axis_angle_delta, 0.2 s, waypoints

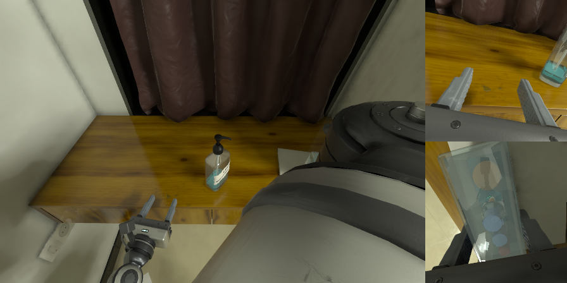R 29 -613 857, 0 0 -100, 53 -85 0, 58. L 383 -151 812, 52 -84 -17, -85 -53 0, 62. Base. Head -48 45. Camera 95 -61 1337, 47 -52 -71, -74 -67 0

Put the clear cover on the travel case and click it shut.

right position: 0.0 0.0 0.4; rotation: -0.97 0.23 -0.12 0.1; gripper: 4.8
left position: 0.1 0.0 0.0; rotation: -0.97 -0.17 0.19 0.5
base: 0.1 0.0 0.0
